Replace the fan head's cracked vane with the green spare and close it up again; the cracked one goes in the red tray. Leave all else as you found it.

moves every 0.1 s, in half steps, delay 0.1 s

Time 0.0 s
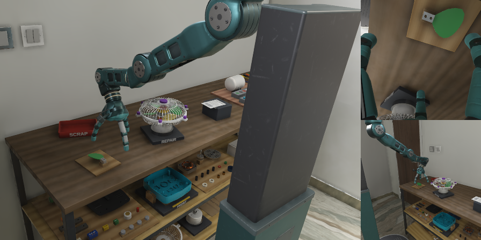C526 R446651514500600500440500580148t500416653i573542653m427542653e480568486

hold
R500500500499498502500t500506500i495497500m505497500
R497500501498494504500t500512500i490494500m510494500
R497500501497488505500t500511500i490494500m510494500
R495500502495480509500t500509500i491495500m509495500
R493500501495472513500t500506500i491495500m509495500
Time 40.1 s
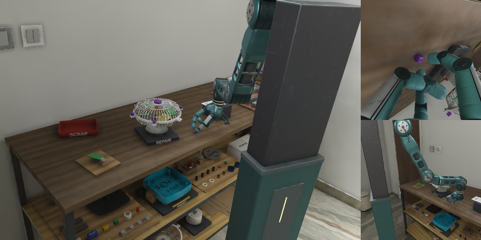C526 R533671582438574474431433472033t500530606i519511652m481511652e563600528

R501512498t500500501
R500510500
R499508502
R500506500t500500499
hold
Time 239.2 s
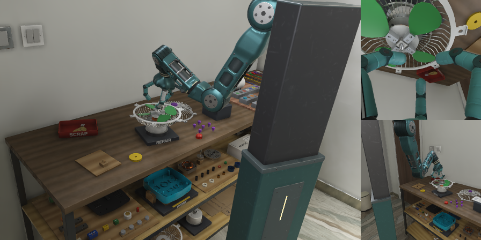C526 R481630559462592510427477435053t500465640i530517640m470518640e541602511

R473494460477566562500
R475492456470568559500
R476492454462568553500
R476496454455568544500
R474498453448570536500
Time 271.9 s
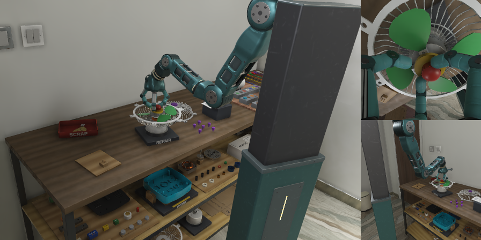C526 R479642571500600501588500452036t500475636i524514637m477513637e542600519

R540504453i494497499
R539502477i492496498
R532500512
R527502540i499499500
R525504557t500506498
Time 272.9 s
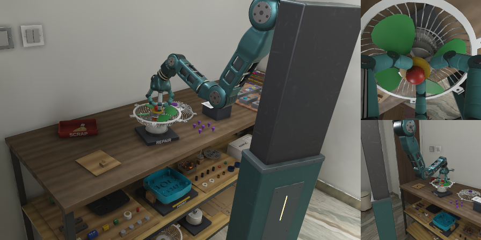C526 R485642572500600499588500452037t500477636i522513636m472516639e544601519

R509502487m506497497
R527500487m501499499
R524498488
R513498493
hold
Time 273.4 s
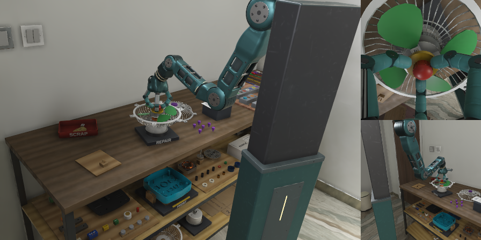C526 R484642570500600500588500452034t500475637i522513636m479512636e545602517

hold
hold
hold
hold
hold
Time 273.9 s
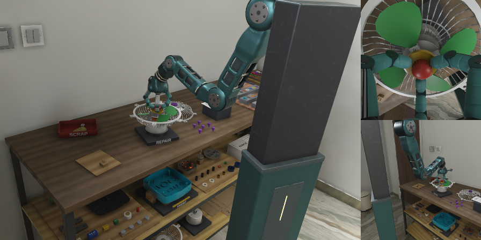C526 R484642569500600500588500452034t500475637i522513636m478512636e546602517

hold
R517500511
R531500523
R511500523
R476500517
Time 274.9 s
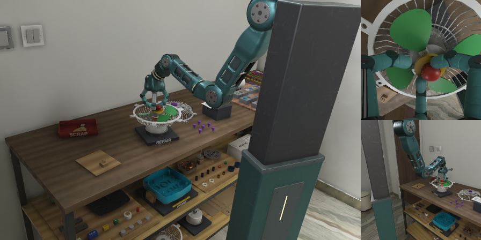C526 R479642571500600501588500452036t500475637i523514636m477513637e542600519

R538502452i495497499
R539500477i493496498
R534500513
R527504540i499499499
R523504557t500506497i501500500
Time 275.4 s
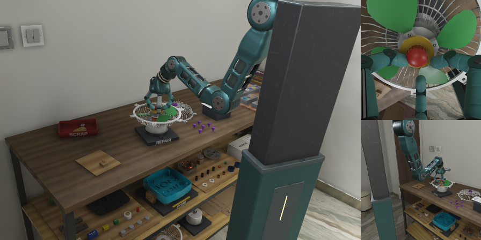C526 R486641564499600500588501453037t500470639i521512636m479512637e548603514

R503502547t500508496
R478500525t500506497
R455498504t500501500
R443500493t500498501m506497498
R470502489m507496497
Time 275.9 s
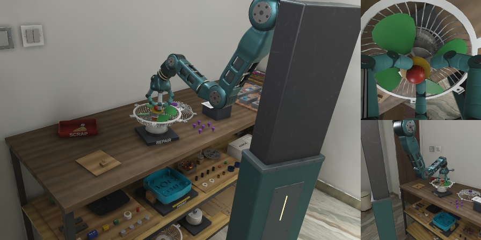C526 R485642572500600499588500452037t500477635i522513636m473516639e544601519

R509502487m506496497
R527500487m501499499
R521496490
R512498495
R501500498
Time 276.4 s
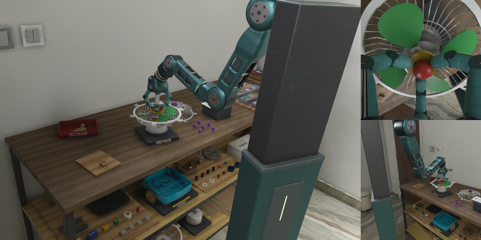C526 R484642569500600500588500452034t500474636i522513636m479512636e545602517

Rm499500501
hold
hold
hold
hold
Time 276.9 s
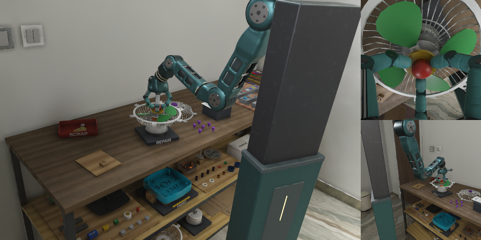C526 R484642569500600500588500452035t500474636i522513636m478513637e546602517

hold
R498500499500480500500
R500500500500458500500
R502500501500432500500
R502500501500410500500
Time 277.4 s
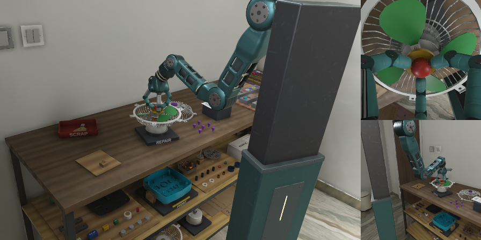C526 R484642569500600500594500465035t500474636i522513636m478513637e546602518

R500500500500398500500
R499500502500396500500
R499500502500398500500
R499498502500402500500
R497498501498420499500
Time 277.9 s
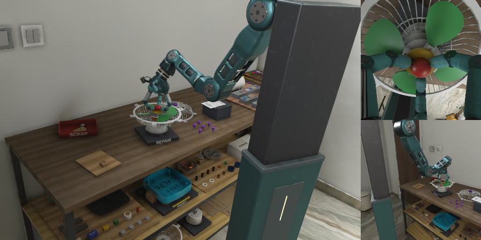C526 R484642569500600500586500551035t500474636i522513636m478513637e541596528

R500498500498444499500
R500500500500470500500
hold
hold
hold
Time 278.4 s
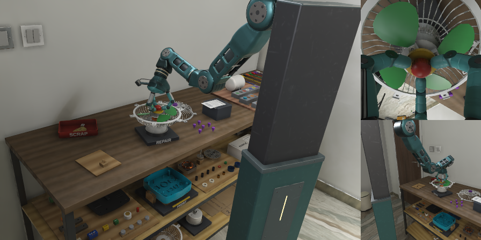C526 R484642569500600500555500583035t500474636i522513636m478513637e536592533

Rt500505500i496498500m505497500
hold
Ri496498500
Rt500503500i496498500m501500499
Rt500501499i497498498m504498497
Rt500506495i490494493m511493492
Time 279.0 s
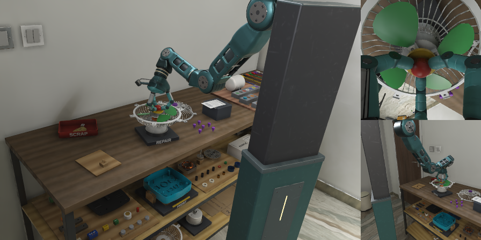C526 R484642569500600500556500583026t500479637i519511637m481511637e536592533

Rt500509494i486492490m515491490
Ri487493491
Rt500508495
hold
Rm513492491
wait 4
R498496499
hold
hold
R498496499499514502500t500510493i485491489m516491489
R498496499499530502500t500511492i483490487m518490487
R498496499500536500500t500512492i482490486m518489486
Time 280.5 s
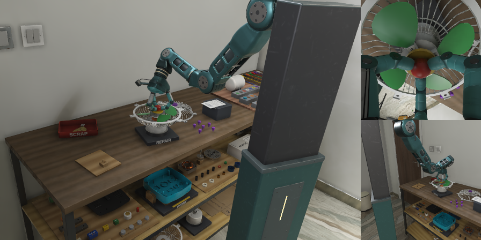C526 R484642569500600500558500581024t500480636i518510636m483510636e536592533

R498496499500538500500
R500496500500538500500
R500496500500538500500
R500496500500538500500
R500496500502538501500
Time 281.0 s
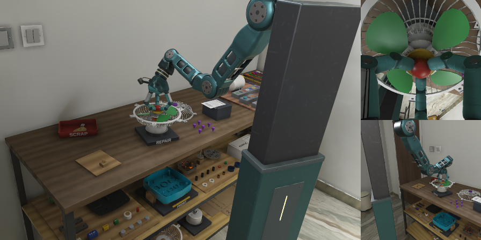C526 R484642569500600500582500557024t500480636i518510636m483510636e540595529

R500496500502536501500
R500496500499536502500
R498496499499528502500
R500500500500498500500
hold
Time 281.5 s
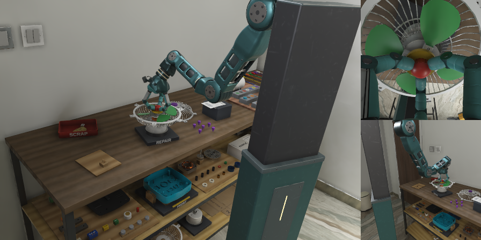C526 R484642569500600499595500530024t500480636i518510636m482510636e543598525

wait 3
Rt500511492i484491487m516490488
Rt500505497i492495495m508495496
Rt500499500i499500500m501500500
Ri501500500m499500500
Rt500498500i502501500m498501500
Rt500498500i502501500
Rt500496500i503502500m497502500
Rt500492500i507504500m492505500
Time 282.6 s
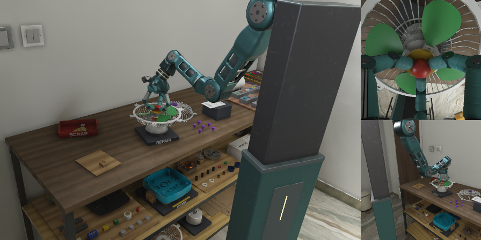C526 R484642569500600500594500535029t500477636i520511636m481511636e542598526

hold
Rm495503500
hold
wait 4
R501502498
hold
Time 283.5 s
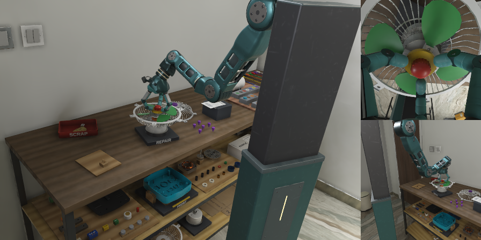C526 R484642569500600500594500535045t500469636i526515636m473515636e542598526

R500500500
hold
hold
R500496500
R500492500
R502482501
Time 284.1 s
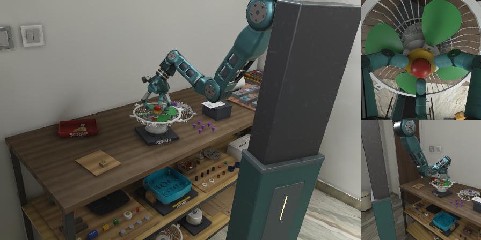C526 R484642569500600500594500535045t500469636i526515636m473515636e542598526

R501472503500502500500
R504462513500508500500
R510458530500514500500
R516458553500524500500
R524462573500534500500
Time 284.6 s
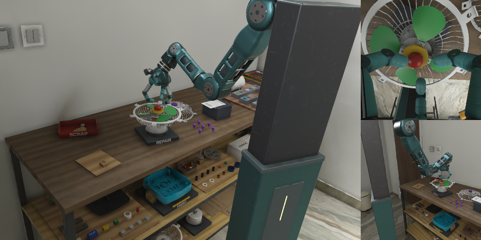C526 R485633573500600500596500528045t500469636i526515636m473515636e541596528

R530468587500542500500
R532472595500546500500
R532472597501546498500
R532472597501546498500
R532472597502546501500
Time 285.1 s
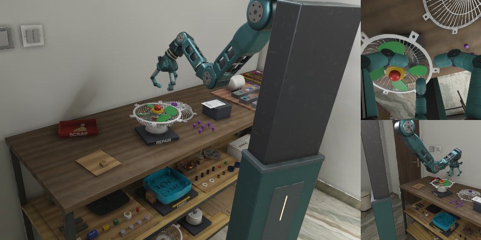C526 R493625598500600499599500488045t500469636i526515636m473515636e541590540

R533472598502548501500
R532474595502548501500
R532474595503546499500
R530474591501542498500
R525476582500538500500
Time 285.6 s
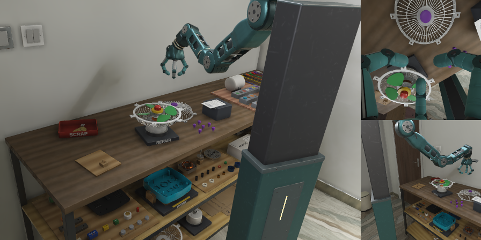C526 R502617626500600499583499444045t500469636i526515636m473516636e541575558

R520482562502530501500
R513488540503520499500
R507492522503512499500
hold
hold
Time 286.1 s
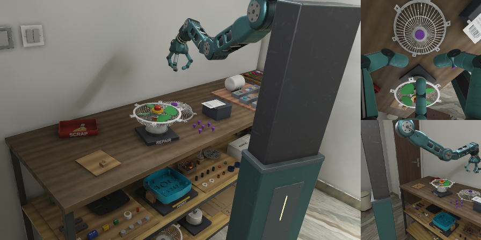C526 R505614636500600500572500431045t500469636i526515636m473516636e541567563

hold
hold
hold
R500506500
R500514500e500514500
R501528498e500528500
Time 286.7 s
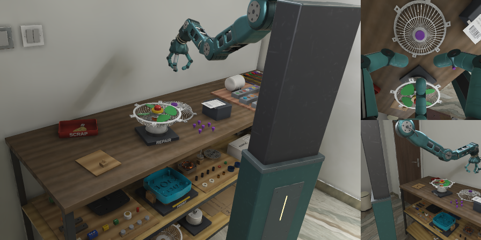C526 R505615636500600500572500431045t500469636i526515636m473516636e541567563

R500538500e500538500
R500548500e500542500
R500548500e500542500
R500544500e500540500
R500540500e500540500
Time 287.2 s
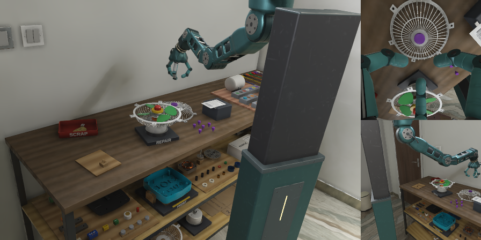C526 R505626636500600500572500431045t500469636i526515636m473516636e541577563

R500540500e500540500
R500538500e500540500
R500538500e500540500
R500536500e500540500
R500538500e500540500
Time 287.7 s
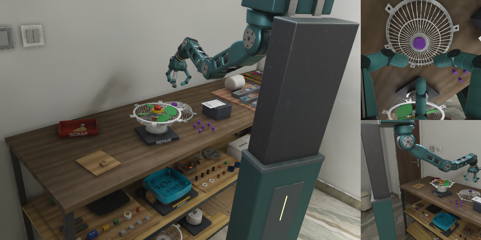C526 R505637636500600500572500431045t500469636i526515636m473516636e541588563

R500542500e500540500
R500540500e500540500
R500540500e500540500
R500538500e500540500
R500538500e500540500
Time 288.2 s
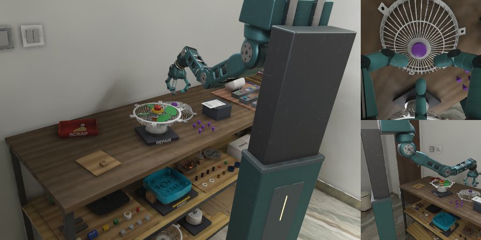C526 R505648636500600500572500431045t500469636i526515636m473516636e541598563

R500534500e499540502
R500524500e499534502
Re499518502
hold
hold
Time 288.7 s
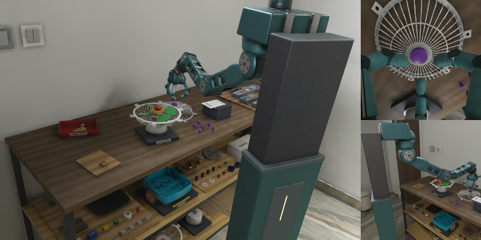C526 R505654636500600500572500431045t500469636i526515636m473516636e541607563

hold
hold
R498514499
R496524498
R495534497
R494536499
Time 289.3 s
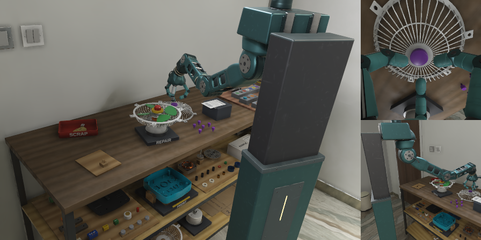C526 R504656636500600500572500431045t500469636i526515636m473516636e541607563

R496532500
R498524499
R500514500
R500508500
R499504502
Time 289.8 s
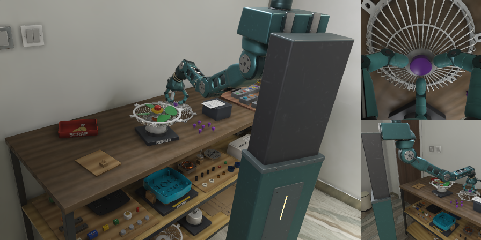C526 R504664636500600500572500431045t500469636i526515636m473516636e541608562

R500504500
hold
hold
hold
Rt500503500i496498500m504497500
hold
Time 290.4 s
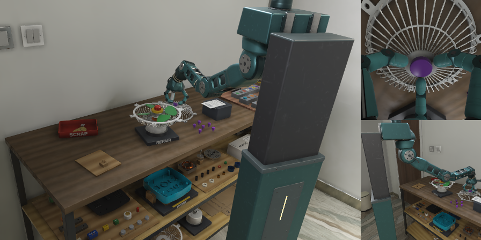C526 R503664636500600500572500431045t500469636i526515636m473515636e541608562

Rt500505500i496498500
Rt500504500i496498500m504497500
Rt500504500i496498500m504498500
Rt500503500i496498500m504498500
Rt500503500i501500500m504497500
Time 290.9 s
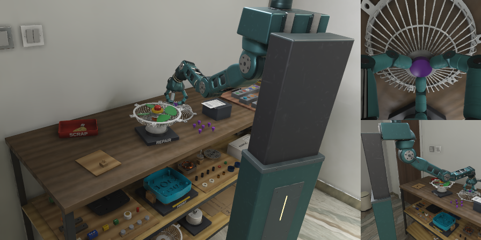C526 R504664636500600500572500431031t500476636i521512637m480512637e541608562

Rt500500499i498499498m503498498
Rt500503497i492496495m507496495
Rt500505496i490494494m509495493
Ri491495495m508495495
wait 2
R500496500
R500488500e500488500
R500474500e500474500
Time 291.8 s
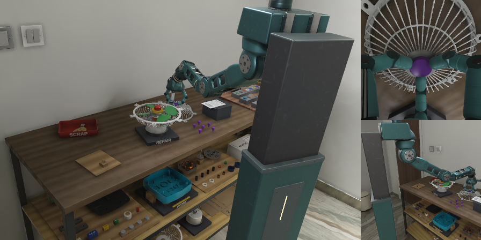C526 R503664636500600500572500431030t500476635i520512636m481511636e541608562

R500462500e500460500
R500452500e500456500
R500442500t500506497i490494495m510494494e500456500
R500448500t500507496i489493493m511494492e500458500
R500456500i488493493m512493492e500458500
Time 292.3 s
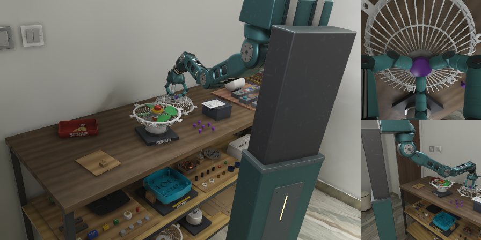C526 R503652636500600500572500431029t500476636i520512636m481511636e541599562

R501460498t500508496i488492492e500458500
R500454500e500456500
R500454500i488492492e500456500
R500456500e500456500
R501458498e500456500
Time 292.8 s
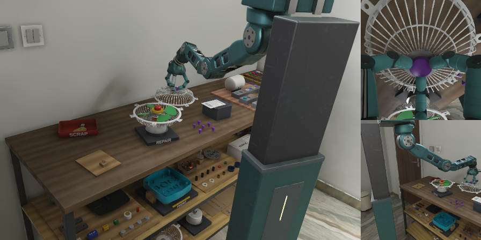C526 R503641636500600500572500431029t500476636i520512636m481511636e541587562

R500454500e500454500
R500456500e500456500
R500456500e500456500
R501458498e500456500
R500462500e500456500
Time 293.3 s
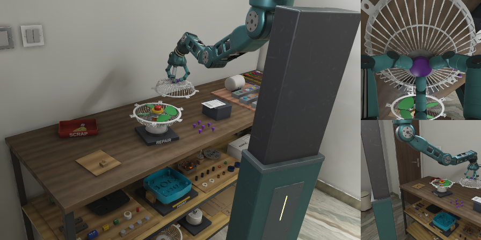C526 R503629636500600500572500431029t500476636i520512636m481511636e541575562

R500476500e500464500
R500488500
hold
hold
hold
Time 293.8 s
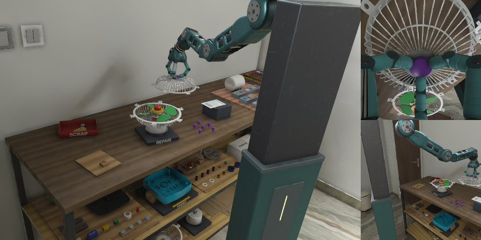C526 R504625636500600500572500431029t500476636i520512636m481511636e541568562

hold
R495496488500498500500
R490492475500494500500
R486490452500490500500
R482486435500488500500
R476482420500486500500
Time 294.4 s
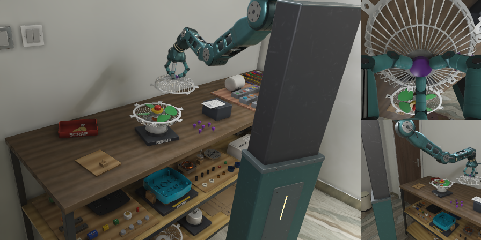C526 R502623631500600500575500434029t500476636i520512636m481511636e541574558

R472480414498484499500i488492492
R473480412498484499500i488492492
R473482412498484499500i488491492
R471486411498484499500i488491492
R471492411498484499500i488491492
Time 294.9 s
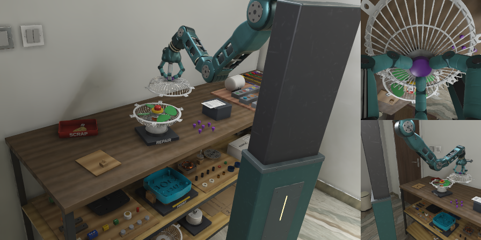C526 R495619608500600501583500445029t500476636i520512636m481511636e540586545

R471498411498484499500i488491492
R472504409497484501500i488491492
R471510411497484501500i488491492
R472512414500484500500i488491492
R476516423500486500500i488491492
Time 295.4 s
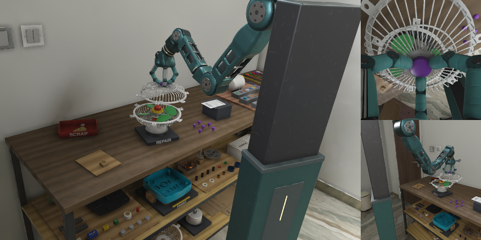C526 R488619584500600500591500458029t500476636i520512636m481511636e539594532

R482522435498488499500i488491492
R486528457498492499500i488491492
R492530476499494502500i488491492
R497530492499498502500i488491492
R499526497i488491492
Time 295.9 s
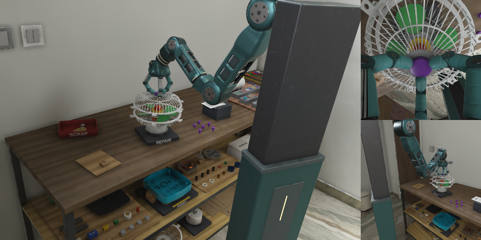C526 R484625569500600500594500467029t500476636i520512636m481511636e541599522

R500516500i488491492
R500506500i488491492
Ri488491492
R500500500i488491492
Ri488491492
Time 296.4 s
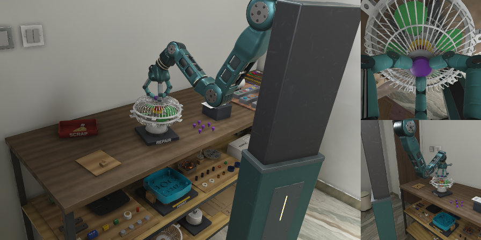C526 R484629569500600500594500467029t500476636i520512636m481511636e543600521

Ri488491492
R500500500i488491492
R500506500503498499500i488491492
R501512498i488491492
R501514498i488491492
R500512500i488491492
R500508500i488491492
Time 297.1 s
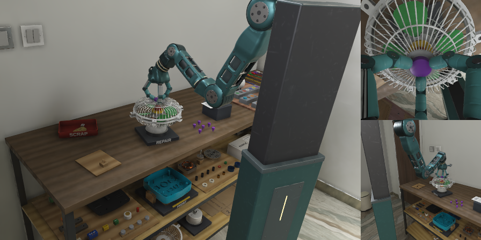C526 R484632569500600501595500468029t500476636i520512636m481511636e543600520

R502504501i488491492
R500504500i488491492
R500504500i488491492
R501504498i488491492
Ri488491492
